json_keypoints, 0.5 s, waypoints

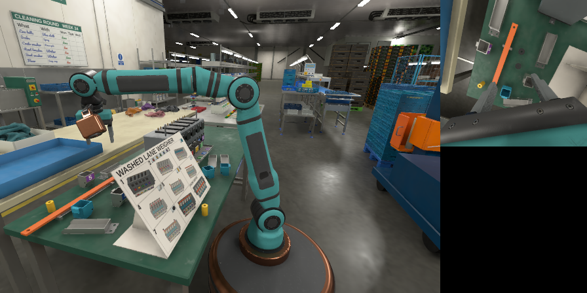R 177 709 256, 16 1 -99, 8 -100 0, 72. Base. Camera -708 437 531, 91 -23 -34, -24 -97 2
{"arm": {"points": [158.2, 707.7, 374.7, 173.4, 754.5, 256.0, 181.0, 662.8, 256.4]}, "base": [0.0, 0.0, 0.000]}

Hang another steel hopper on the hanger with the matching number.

{"arm": {"points": [114.5, 661.4, 280.2, 92.6, 704.7, 161.2, 158.7, 640.6, 161.3]}, "base": [0.0, -0.1, 0.000]}
